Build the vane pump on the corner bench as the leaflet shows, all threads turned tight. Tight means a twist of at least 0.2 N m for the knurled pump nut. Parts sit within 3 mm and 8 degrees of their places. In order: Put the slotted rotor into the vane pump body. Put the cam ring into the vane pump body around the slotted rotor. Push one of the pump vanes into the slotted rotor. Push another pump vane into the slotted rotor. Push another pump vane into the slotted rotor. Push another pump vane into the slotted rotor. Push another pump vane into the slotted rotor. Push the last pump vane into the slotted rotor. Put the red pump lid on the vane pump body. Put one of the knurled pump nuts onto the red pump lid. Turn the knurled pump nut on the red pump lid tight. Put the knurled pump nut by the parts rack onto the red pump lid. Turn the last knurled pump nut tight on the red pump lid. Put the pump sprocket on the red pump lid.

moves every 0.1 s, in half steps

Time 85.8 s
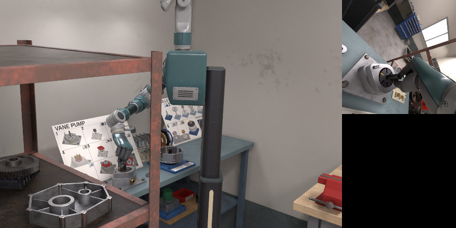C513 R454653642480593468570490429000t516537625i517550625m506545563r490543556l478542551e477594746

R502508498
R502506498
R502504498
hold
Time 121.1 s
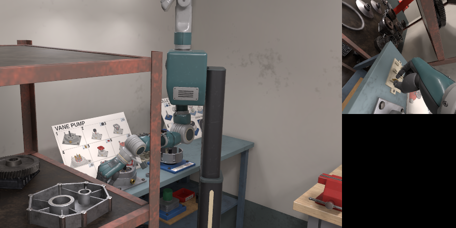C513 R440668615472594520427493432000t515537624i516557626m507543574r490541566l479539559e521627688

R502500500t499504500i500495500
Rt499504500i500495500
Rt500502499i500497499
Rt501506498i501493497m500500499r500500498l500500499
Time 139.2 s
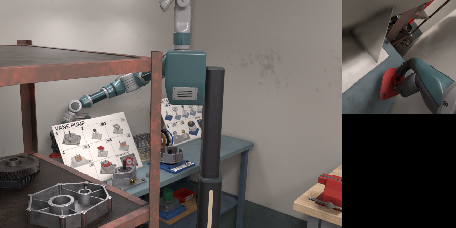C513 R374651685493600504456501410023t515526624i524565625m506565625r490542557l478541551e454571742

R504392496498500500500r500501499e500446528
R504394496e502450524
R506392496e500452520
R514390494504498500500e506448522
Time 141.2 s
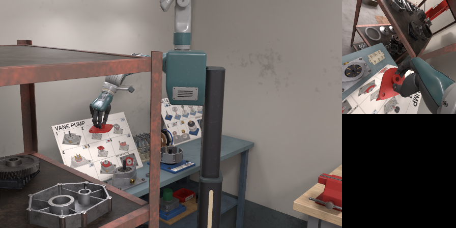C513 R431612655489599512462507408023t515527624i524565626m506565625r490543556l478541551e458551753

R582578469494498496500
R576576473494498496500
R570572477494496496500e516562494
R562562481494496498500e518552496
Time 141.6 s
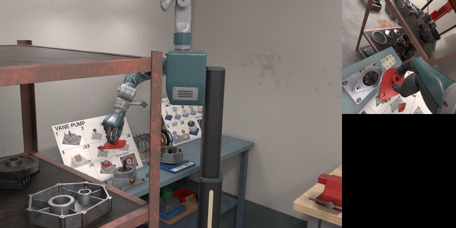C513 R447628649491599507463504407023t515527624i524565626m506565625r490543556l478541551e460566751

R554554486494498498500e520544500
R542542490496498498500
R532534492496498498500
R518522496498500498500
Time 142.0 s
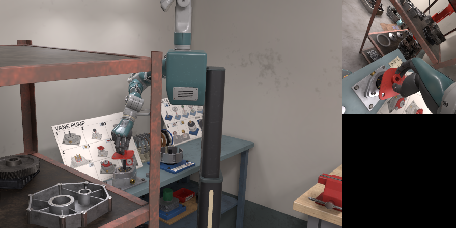C513 R456638647493600503465500406023t515527624i524565626m506565625r490543556l478541551e463574750

R508514498
R502506498
hold
hold
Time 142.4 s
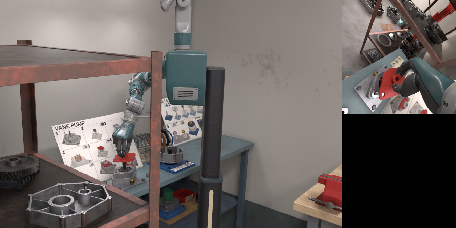C513 R457640647494600503464501407023t515527624i524565626m506565625r490543556l478541551e464576750

hold
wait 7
R502502498496500496500
R500506498492502494500
R500510500492502494500
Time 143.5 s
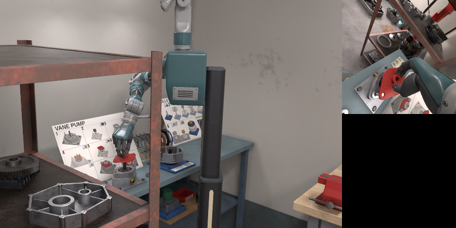C513 R457641647496600500464499407023t515527624i524565626m506565625r490543556l478541551e465575751

R502512498
R504518498498500498500
R502524496
R502524498t501524492i498485495
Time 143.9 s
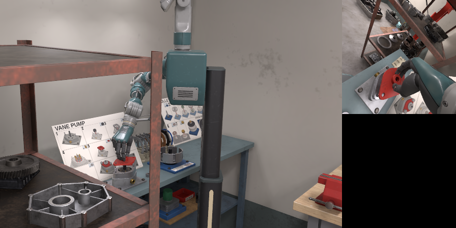C513 R457645647498600498463497407023t515527624i524565626m506565625r490543556l478541551e467577751

R502518498
R502514498
R502512498
hold
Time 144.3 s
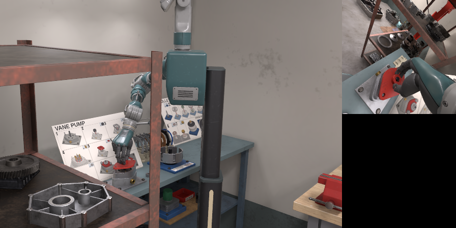C513 R457649647498600498463497407023t514527624i524565626m506565625r490543556l478541551e467579751

hold
hold
R502504498
R502512498
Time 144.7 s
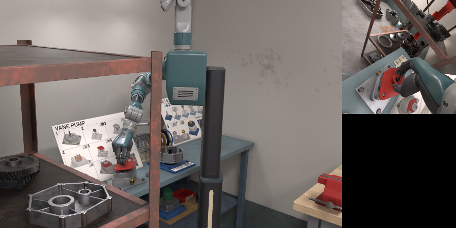C513 R457650647498600498463497407023t514527624i524565626m506565625r490543556l478541551e468579751

R502516498
R502512498
R502510498
R502506498t503524492
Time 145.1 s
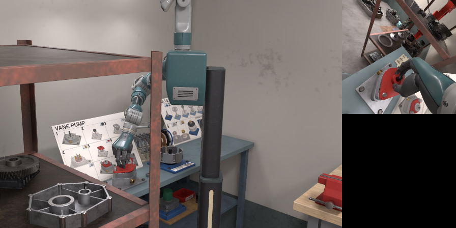C513 R457653647498600498463497407023t514527624i524565626m506565625r490543556l478541551e468581750

R502502498
R500500498
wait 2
R502502498t502518495i498489497m500492498
R502500498t500506499i499496499m500497499
Rt500499500i500501500m500501500
Rt500499500i500501500m500501500
Rt500499500i500502500m500502500
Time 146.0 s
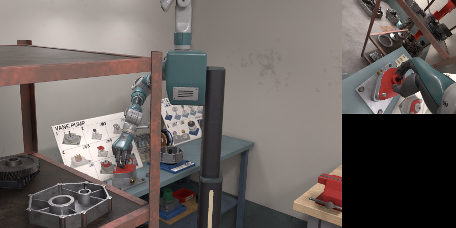C513 R457654647498600498463497407028t515524624i524567626m506566625r490543556l478541551e468581750

Rt500498500i500502500m500502500
Rt500495500i500506500m500506500r500499501l500499501
Rm500506500r500497503
Rt500498500r500498506l500499504
hold
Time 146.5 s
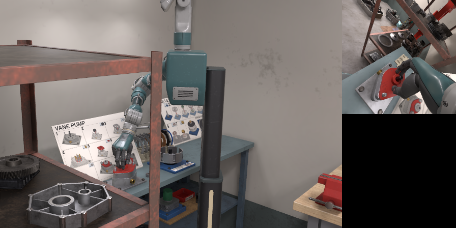C513 R457654647498600498463497407038t515520624i524573626m506573625r490540559l478540552e468581750

Rl501499506
Rr500500502
Rr500500502l501499504
Rr500500502
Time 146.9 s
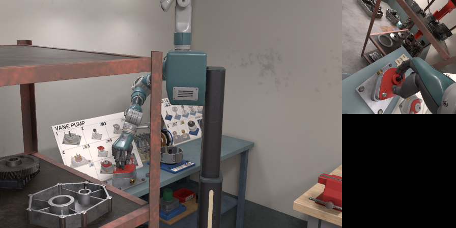C513 R457654647498600498463497407038t515520624i524573626m506573625r490540563l479539559e468581750

R502496498r500500502
R502486498r500500502
R502474498i500499500e492482506
R502458498500498500500t500501500m500499500e488472508
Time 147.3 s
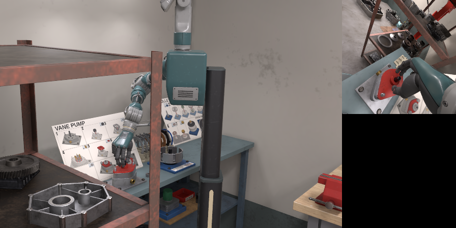C513 R457651647498600498463497407038t515520624i524573626m506573625r490540565l479539559e468580750

R504448498500494500500e488466510
R512446504502484500500e484450514
R520450514502472498500
R530462524502464498500
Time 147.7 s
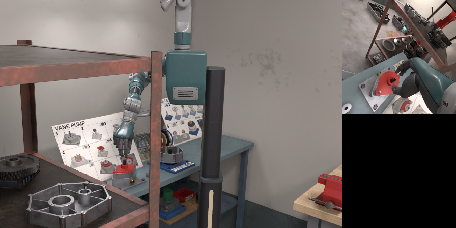C513 R459639649498600498477498403036t515521624i524572626m506572625r490540566l479539559e464570753

R536476532502462498500
R542494536502460498500
R542510536502460498500
R540528534502462498500
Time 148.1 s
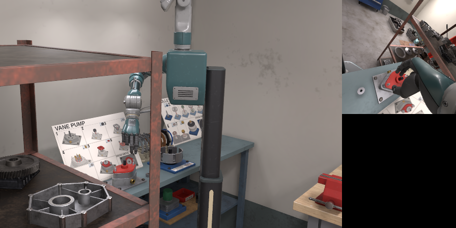C513 R468639657500600499506499400036t515521624i524572626m506572625r490540566l479539559e464558756

R538538530502462500500e496486500
R536546528502460500500e502508500
R534550526502460500500e504520498
R532554524502460500500e502528492
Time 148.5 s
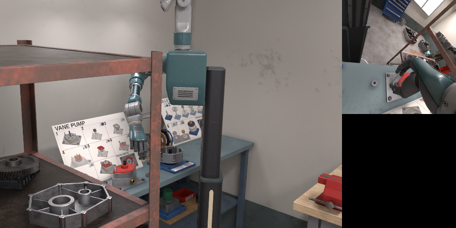C513 R474648663500600500530500405036t515521624i524572626m506572625r490540566l479539559e464559756

R530556520502460500500e504536492
R528558518502462500500e508542494
R526558516500464500500e502538488
R522550514500468502500e496528486
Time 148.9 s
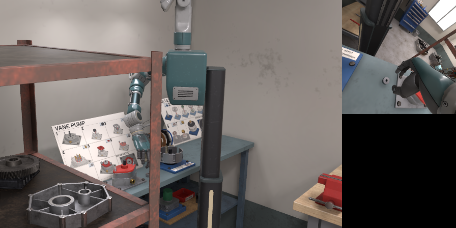C513 R481661667500600500558500418036t515521624i524572626m506572625r490540566l479539559e464567754

R516540510500474502500e500524490
R512526506500482500500e506522494
R508516504500490500500e510516500
Re506508500
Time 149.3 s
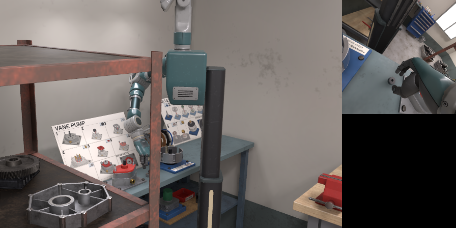C513 R482666669500600500566500425036t515521624i524572626m506572625r490540566l479539559e464571752

hold
hold
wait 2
R504510498
R504520498
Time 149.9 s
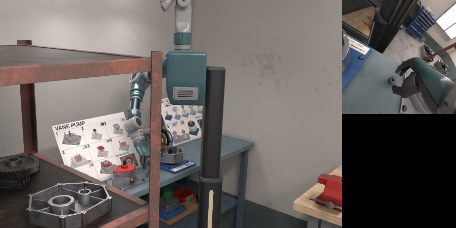C513 R482667669500600500566500425036t515521624i524572626m506572625r490540566l479539559e465572752

R504526500
R504528500t500502500i500496500m500497500
R504522498t500504500i500493500m500495500
R504514498t500504500m500495500
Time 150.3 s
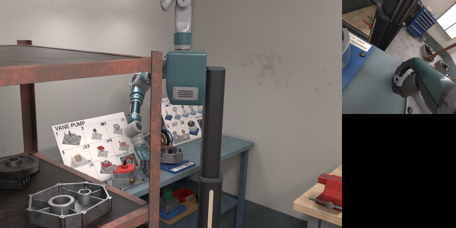C513 R483672669500600500566500425031t515523624i524569626m506570625r490540566l479539559e465575751

Rt500504500i500493499m500495500
Rt500504500i500493499m500495500
Rt500504500i500494500m500495500
Rt500501500i499500500m500495500
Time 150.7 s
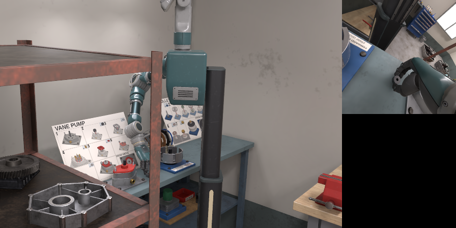C513 R483673669500600500566500425021t515527624i525562626m506563625r490540566l479539559e465575750

Rt500499500i499501500m500495500
Rm500495500
Rt500506499i500496499m500499499
Rt501513497i499493498m500498498r500500498l500501498
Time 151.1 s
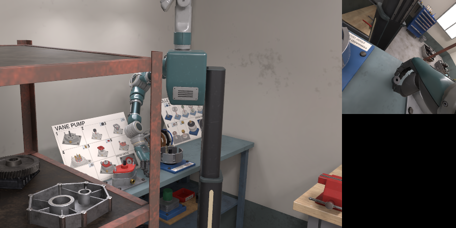C513 R483673669500600500566500425020t515525625i524562625m506560626r490540566l479539559e465575751

Rt501513497m500498498r500500497l501500497
Rt501513497i499493498m500496498l501500497
R502498498t502515496i499491497m500494497r500500497l501500498
R502488498r500500497l500500498
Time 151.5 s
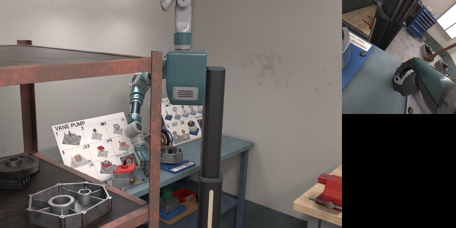C513 R483673669500600500566500425017t514529624i524562625m507560624r490540562l479539556e465575751

R502476498500498500500l500500498
R502460496500494500500m499494498r500500497l500500498
R500450494500488500500
R498450492502478500500t503515496i498491497r500501497l500501498
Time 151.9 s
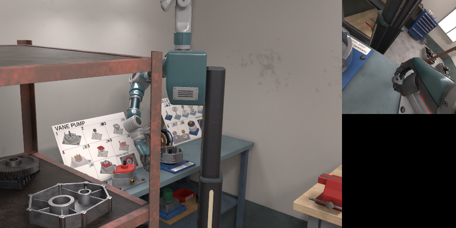C513 R483664669500600500571500430016t514529624i524561625m506559624r491540559l479539554e464572752

R498454492502468500500t503516495i498490497l500501498
R496458490502464500500t503518495i498489497
R494458490500464500500t503520493i498488496m500494497r499501499l500501499
R492460490500462500500t503521493i497487495m500493497l500501499e462476468
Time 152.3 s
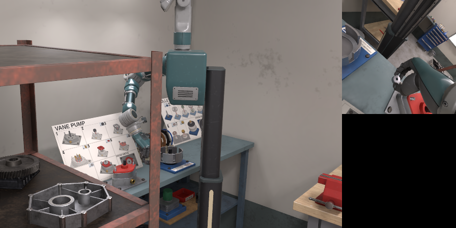C513 R481655668499600500587501450016t515530624i525562626m506559624r490541557l479541552e458567748

R492460488502462500500i497486495r499501499
R490460486502462500500t503520494r500501499l500501499
R488462486502464498500t502513497i498489497m500496499
R486464484500464498500r500502499
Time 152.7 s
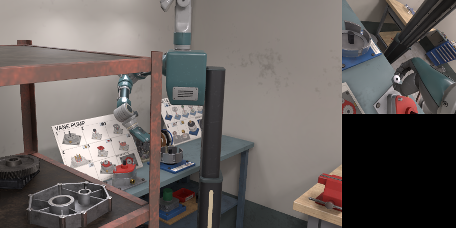C513 R478647665500600501597501476016t515529624i524562626m506559625r490542556l478542551e450563741

R482468482500462500500t502514496
R480472478502462500500
R474476476502464500500
R472486474500464500500e468484446
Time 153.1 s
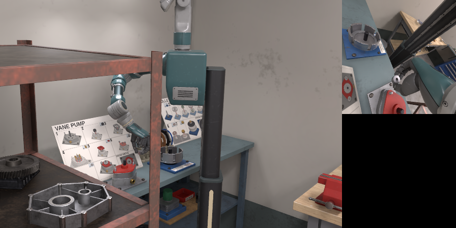C513 R474642662500600501600500499016t515529624i524562626m506559625r490543555l478542551e443560731

R470496474500462500500
R472508476502462500500
R474518478502464500500
R482524484500470500500
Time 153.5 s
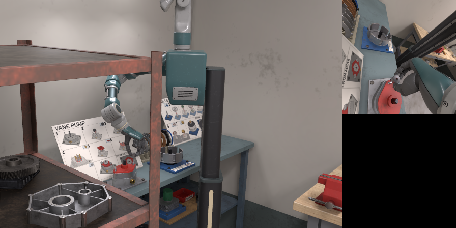C513 R467644657500600501596500529016t515529624i524562626m506559625r490543555l478542551e437559719

R490524490500476500500
R496520496500486500500
R498514498500494502500
hold
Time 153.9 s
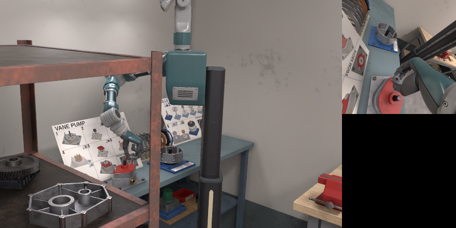C513 R465648656500600500593500538016t515529624i524562626m506559625r490543555l478542551e436562715

R504502498
hold
hold
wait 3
R504504500500500498500
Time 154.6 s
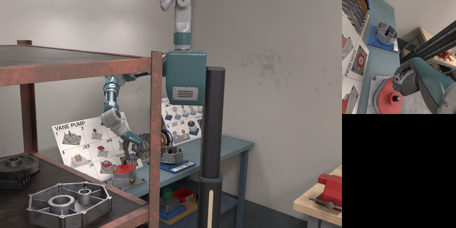C513 R466648656499600500593500537016t515529624i524562626m506559625r490543555l478542551e436562715

R508510500500500494500
R508514500
R506514500
R502512498i498488496m500497499
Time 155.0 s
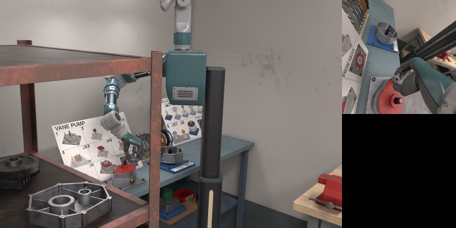C513 R467650657502600500593498537016t515529624i524562626m506559625r490543555l478542551e437564715

R502510498
R502506498
hold
hold
R502502498500500502500
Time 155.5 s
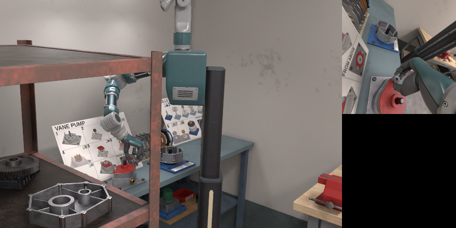C513 R467652657502600500593498537016t515529624i524562626m506559625r490543555l478542551e437565714

hold
R504504498500500504500
R504504498500508504500
R502504498500544502500t503516495m500497498e512500538
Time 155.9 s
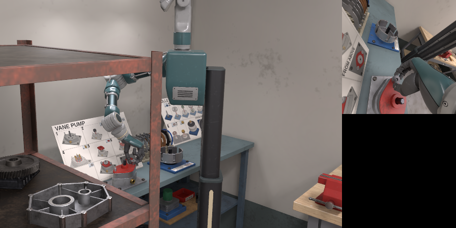C513 R467652657500600500593500536016t514529624i524561626m506559625r490543555l478542551e437565715

R502504498500584502500t504518495i497487495m500496498
R502502500498606502500t504520494i497486495m500495498
R502502500498612500500t504521493i497485494e553504604
R502502500498614500500t505521493i497486495
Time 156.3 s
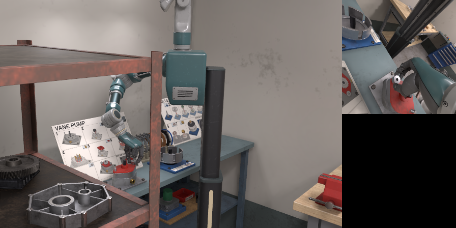C513 R467653657499600500595501470016t513529624i524560625m506559625r490543555l478542551e445566732

R502502500500612500500
R504502500498610500500
R506502500498606500500e591530583
R508502500498602500500e619562579
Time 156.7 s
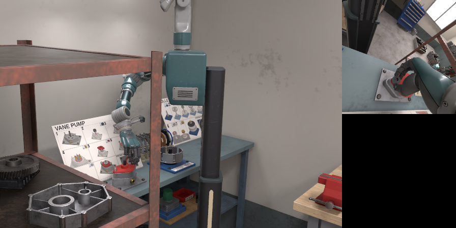C513 R466653657499600501554501416016t513529624i523561625m506559625r490543555l478542551e460568750

R508504502498596500500e625570563
R510504502500594500500t507521494e616564543
R512504502500594500500
R512504500500598500500t509521493m500493497
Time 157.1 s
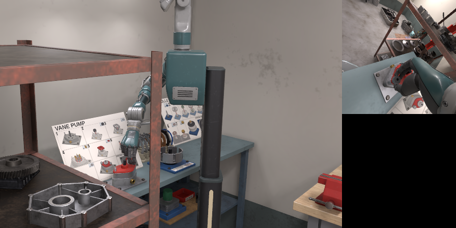C513 R466653657499600500480500402016t512529624i523561625m506560625r490543555l478542551e483582759

R512506500500604500500
R514506498500610500500
R514506498500612500500e586590449
R514506496500612500500e575592429
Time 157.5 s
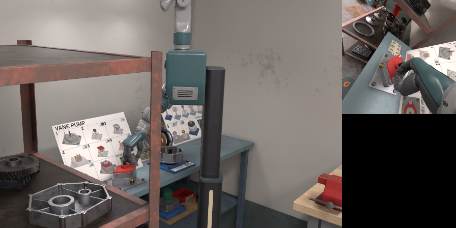C513 R465652657499600500423499436016t513531624i524562626m506561625r490543555l478542551e502599753

R512506494498612500500t509518494i497483493m500491496e571594407
R512506492498612500500e571590389
R510506492500610500500e565582375
R510504490500604498500e573568365
